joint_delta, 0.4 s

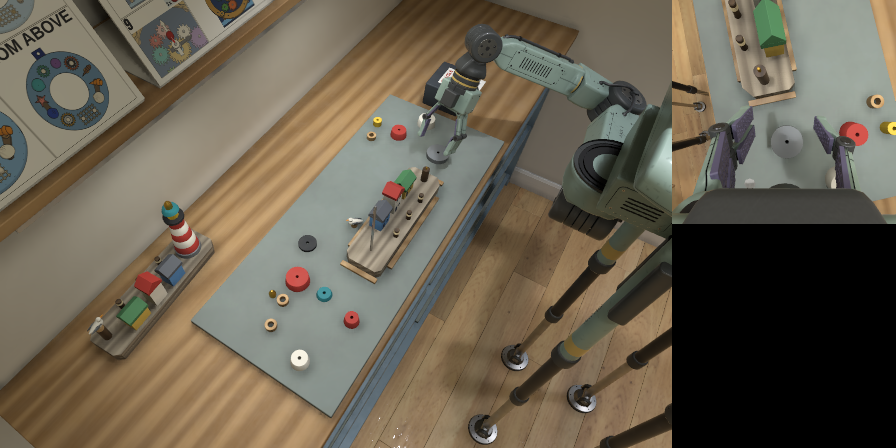R joints 92 81 -71 121 111 -94 -45, 585 -129 104, 9 41 -91, 98 -22 0, 76. Torso joints 620. Base. Camera 320 730 977, 32 -48 -82, -84 -54 -1

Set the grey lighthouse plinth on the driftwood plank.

R547444470471470499437500 B500500500
